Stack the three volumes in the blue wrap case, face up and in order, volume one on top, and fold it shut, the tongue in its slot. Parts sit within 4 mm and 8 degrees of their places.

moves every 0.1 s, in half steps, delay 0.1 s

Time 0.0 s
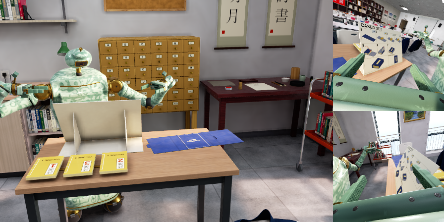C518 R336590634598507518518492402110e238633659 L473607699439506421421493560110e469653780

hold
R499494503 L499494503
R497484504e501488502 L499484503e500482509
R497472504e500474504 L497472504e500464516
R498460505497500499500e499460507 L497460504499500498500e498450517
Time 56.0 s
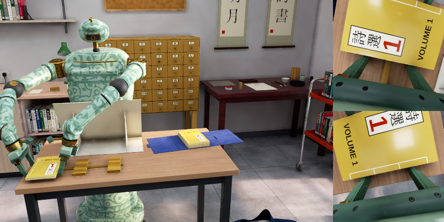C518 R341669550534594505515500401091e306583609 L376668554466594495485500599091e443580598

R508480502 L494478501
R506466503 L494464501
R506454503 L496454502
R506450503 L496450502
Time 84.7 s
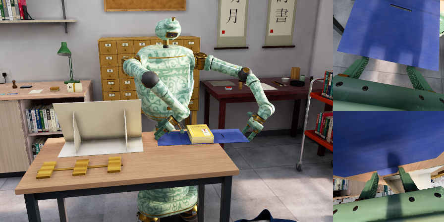C518 R484667644427568494508500400049e480576627 L621675655443582495492500600091e630586711

R498500501499500498503
R498500501499500498511
R497500499
R496498500500500496500
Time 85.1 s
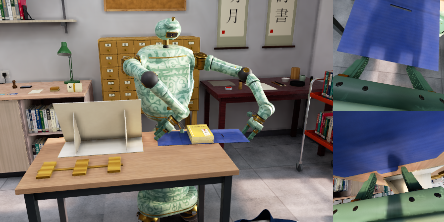C518 R484668644427569494508500400060e480576627 L621675655443582495492500600091e630586711

R491498500501500486500
R486498499502500474500 L500498500
R483498498502500467500
R483498498502500462496
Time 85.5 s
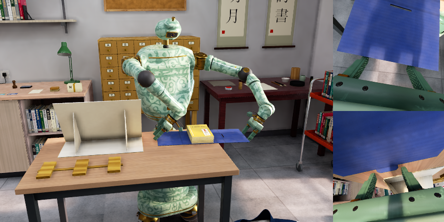C518 R482667644437577495508500400060e469573622 L621675655443582495492500600091e630586710

R484500500502500462500
R486500499502500462478
R489502501504500466500
R494506501503500469482
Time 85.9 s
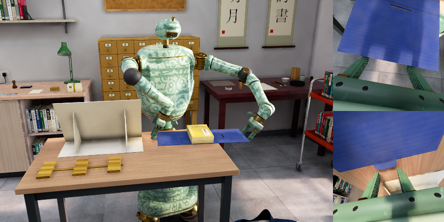C518 R479667644460592496508499400034e451570619 L621675655443582495492500600091e630586710

R497508499502500470500
R498508501502500470500
R503506501503500471500
R505506502503500476500
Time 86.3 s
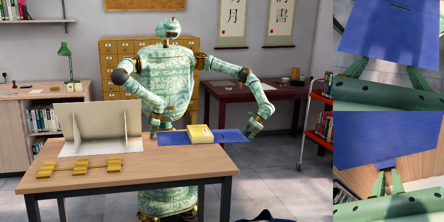C518 R478669644479598498508499400016e440570619 L621675655443582495492500600091e630586710

R507504501500500484500
R507500501501500493500
R507494501
R507490501
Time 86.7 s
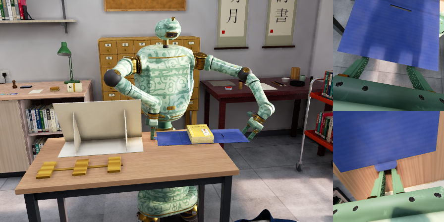C518 R480670644491600499508500400016e432572619 L621675655443582495492500600091e630586710

R507490501
R508490502499500503500
R510492501499500507500
R513492502500500509500
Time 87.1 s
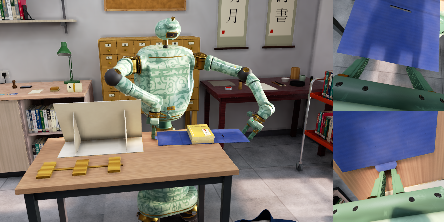C518 R481668644490599499508500400016e434571619 L621675655443582495492500600091e630586710

R512494500499500510500
R510498501500500512500
R510502501499500514500
R513504502499500514500
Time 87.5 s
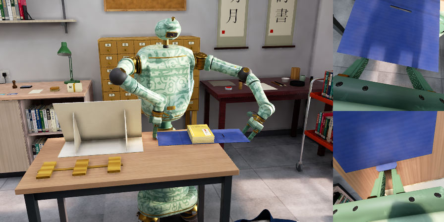C518 R483666644481598498508500400016e443569618 L621675655443582495492500600091e630586710

R514506501498500513500
R513508502498500513500
R510504501499500514500
R508504502500500513500
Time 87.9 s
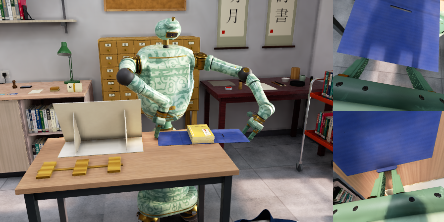C518 R486667644471596497508499400016e452570619 L621675655443582495492500600091e630586711

R507508501500500509500
R505510502
R503508501498500501500
R500502500499500498500
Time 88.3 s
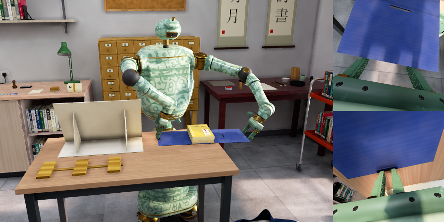C518 R487669645465594497508500400016e457572619 L621675655443582495492500600091e630586710

R498498501501500493500
R497492499501500486500
R496482500501500477500
R496476500502500467530
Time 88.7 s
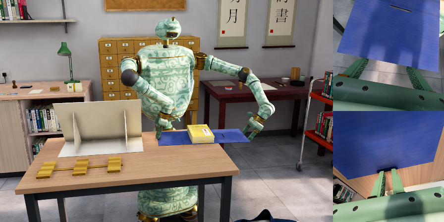C518 R487668645470595497508500400016e453571619 L621675655443582495492500600091e630586710

R494482501502500462500
R496488500502500462540
R497494499503500469500
R498496501503500476500
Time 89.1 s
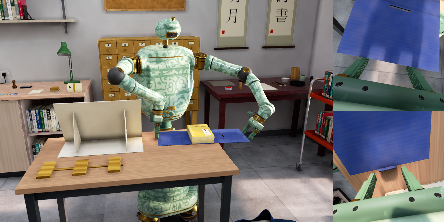C518 R486664644498600499508499400068e431570620 L621675655443582495492500600091e630586710

R498498501501500486500
hold
hold
hold
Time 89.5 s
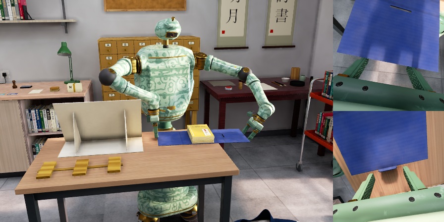C518 R486664644506600500508500400068e426571621 L621675655443582495492500600091e630586710

hold
hold
R498500501
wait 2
R500500500
hold
R500502500
R501506502500500496500
R503514501501500490497
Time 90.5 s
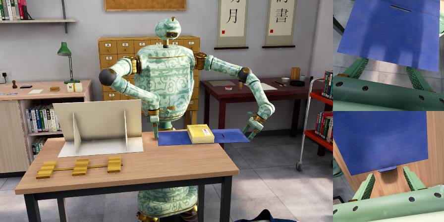C518 R486665644507600500508500400068e425571621 L621675655443582495492500600091e630586710

R503520501501500486500
R505522502501500486500
R505516502500500488500
R503510501 L498498501
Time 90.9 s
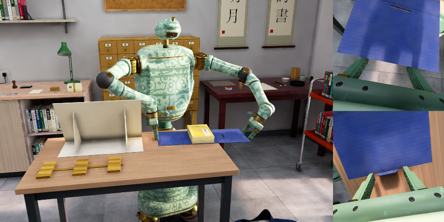C518 R487669645515599501508500400068e421575622 L621675655443582495492500600091e630586710

R500504500501500497482 L498490501
L497478504
L496462505
L494450506
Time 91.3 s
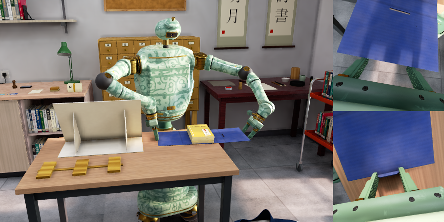C518 R487670645517598501509500400049e420576623 L621671655443582495492500600091e632583713

L488438502
L479430500500500500500
L470424500499500498500
L463422500500500496500e511452528
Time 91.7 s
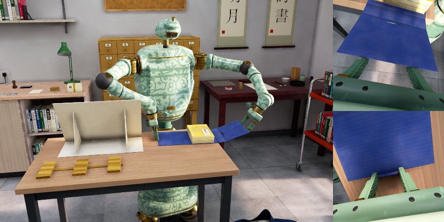C518 R487670645517598501509500400049e420576623 L618658655444582495491500600091e634577717

L453418498501500493500
L445416496501500493500
L434424495502502495500
L424432494502502495500
